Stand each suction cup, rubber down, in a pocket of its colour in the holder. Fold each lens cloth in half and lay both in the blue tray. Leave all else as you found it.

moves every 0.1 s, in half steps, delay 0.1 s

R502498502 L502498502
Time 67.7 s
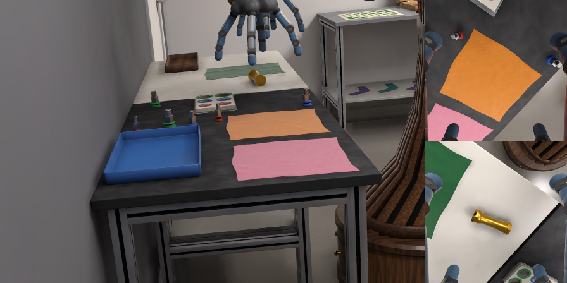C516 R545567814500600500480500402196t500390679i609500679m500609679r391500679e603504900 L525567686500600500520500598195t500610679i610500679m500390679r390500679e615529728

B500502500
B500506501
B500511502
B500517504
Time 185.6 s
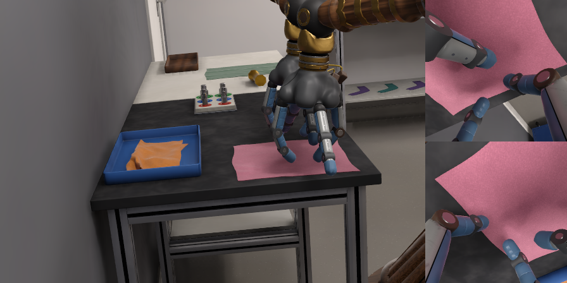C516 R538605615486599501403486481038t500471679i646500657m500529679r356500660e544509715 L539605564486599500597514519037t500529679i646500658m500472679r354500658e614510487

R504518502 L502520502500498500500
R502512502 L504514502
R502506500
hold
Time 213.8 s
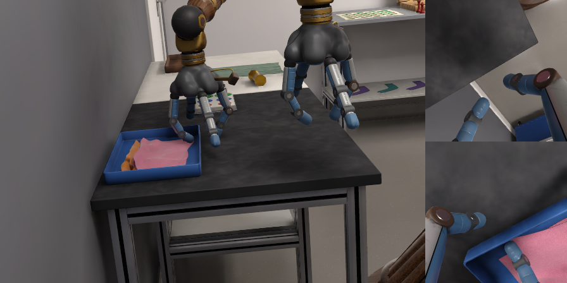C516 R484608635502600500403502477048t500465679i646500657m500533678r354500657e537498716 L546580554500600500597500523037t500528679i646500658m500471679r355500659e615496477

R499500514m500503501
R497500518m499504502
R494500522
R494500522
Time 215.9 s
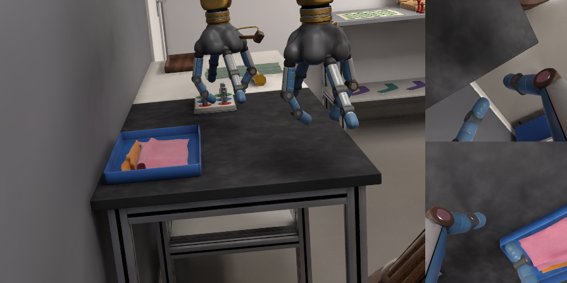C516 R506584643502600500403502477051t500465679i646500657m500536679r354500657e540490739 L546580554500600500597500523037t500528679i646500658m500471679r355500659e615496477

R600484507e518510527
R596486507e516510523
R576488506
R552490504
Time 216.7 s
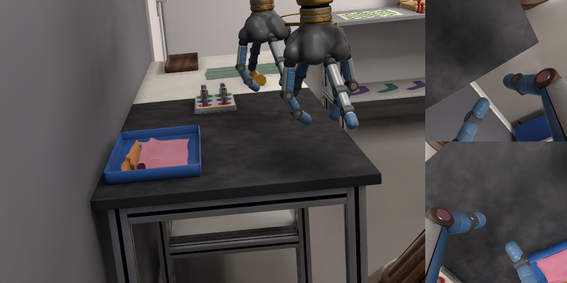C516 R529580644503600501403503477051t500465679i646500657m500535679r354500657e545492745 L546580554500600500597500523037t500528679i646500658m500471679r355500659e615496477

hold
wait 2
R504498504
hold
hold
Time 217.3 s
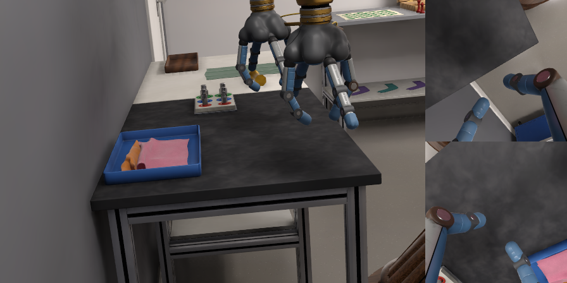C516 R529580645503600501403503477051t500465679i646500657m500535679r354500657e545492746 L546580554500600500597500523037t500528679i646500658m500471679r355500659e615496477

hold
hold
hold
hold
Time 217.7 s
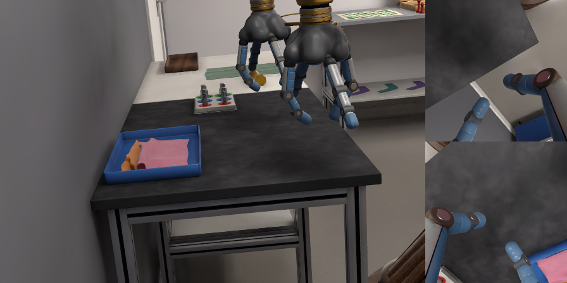C516 R529580645503600501403503477051t500465679i646500657m500535679r354500657e545492746 L546580554500600500597500523037t500528679i646500658m500471679r355500659e615496477

hold
hold
hold
hold
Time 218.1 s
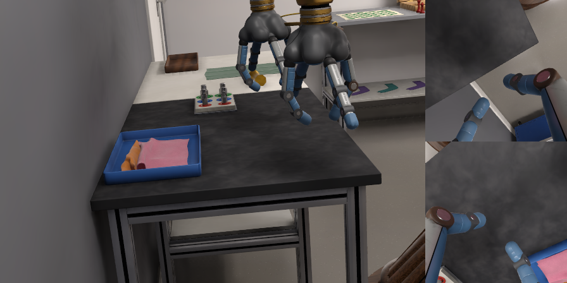C516 R529580645503600501403503477051t500465679i646500657m500535679r354500657e545492746 L546580554500600500597500523037t500528679i646500658m500471679r355500659e615496477

done
